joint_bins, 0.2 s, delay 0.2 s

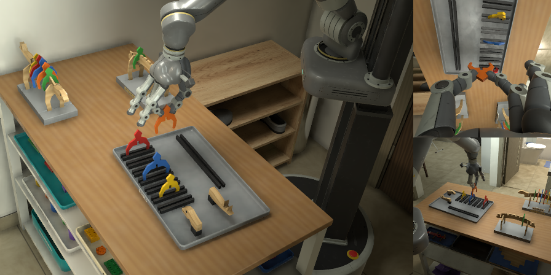R joints -35 36 0 86 -17 63 -20, 576 371 212, 6 5 -100, 78 62 7, 16, tips 0 -21 175, 30 98 175, 0 18 177, -30 99 175. Torso joints 789. Camera 418 1649 1127, 2 -79 -62, -99 -10 9

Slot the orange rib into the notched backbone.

145 123 127 134 129 127 108 2 128 128 128 128 128 128 128 128 128 128 128 128 128
